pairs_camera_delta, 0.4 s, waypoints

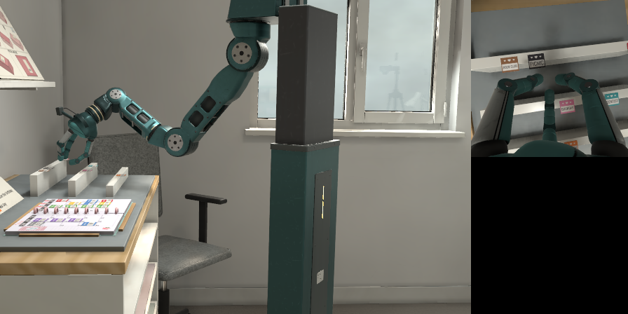R -541 1 1841, -52 84 18, 48 11 87, 24, tips 0 -21 153, 17 10 153, -17 10 152. Base. Camera 1205, 2 -99 -12

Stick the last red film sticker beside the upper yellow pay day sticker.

position x=-36 y=-35 z=+156 rotation rx=+2.5 ry=-1.9 rz=+19.2 grip=+1 thumb thumb_x=+0 thumb_y=+1 thumb_z=+0 index index_x=+0 index_y=+0 index_z=+0 middle middle_x=+0 middle_y=+0 middle_z=+0 | base forward=+0 left=+0 turn_left=+0.0
